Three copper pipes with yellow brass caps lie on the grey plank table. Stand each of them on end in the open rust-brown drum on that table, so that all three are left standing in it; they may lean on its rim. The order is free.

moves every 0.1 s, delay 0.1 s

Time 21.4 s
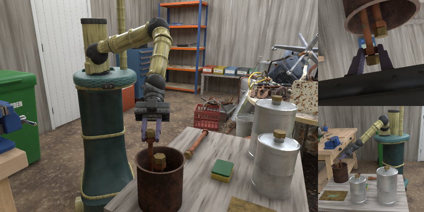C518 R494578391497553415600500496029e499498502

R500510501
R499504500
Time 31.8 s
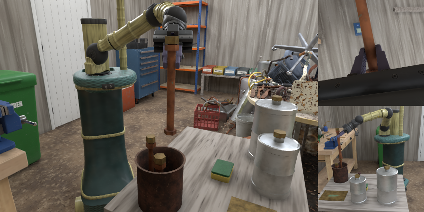C518 R509521389492554416600500491021e497480515

hold
hold
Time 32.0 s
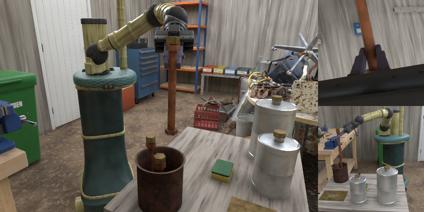C518 R509521389492554416600500491021e497481515

R500510500
R500523500499501500500
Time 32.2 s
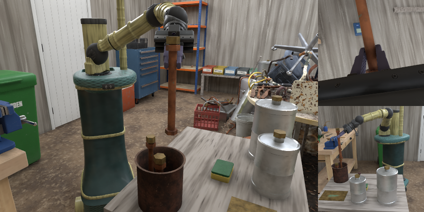C518 R509523389492553416600500491021e497481514

R501535500
R501543501
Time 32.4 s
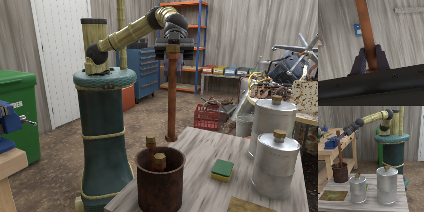C518 R510531389491553416599500490021e499486514

R500546501
R499547500
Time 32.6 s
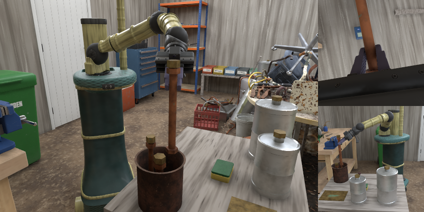C518 R510541389491553415599500490021e501491514

R500548500
R500548501
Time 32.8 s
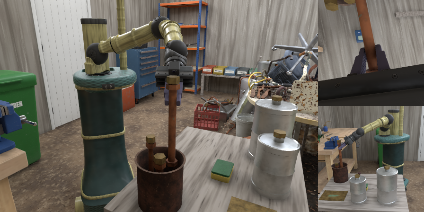C518 R510552389491553416599500490021e503497512

R500546501
R500544501
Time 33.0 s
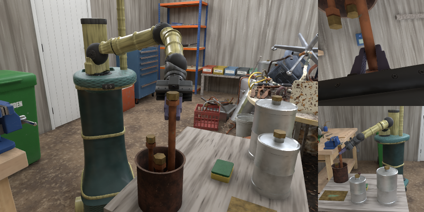C518 R510563389491553416599500490021e505504511

R500536501
R500526501
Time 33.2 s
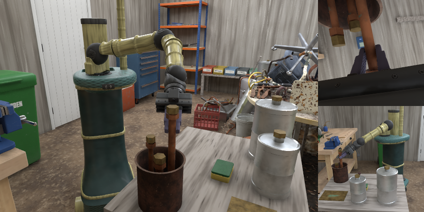C518 R510572389491553416599500490021e506510510

R500515500
R499509500
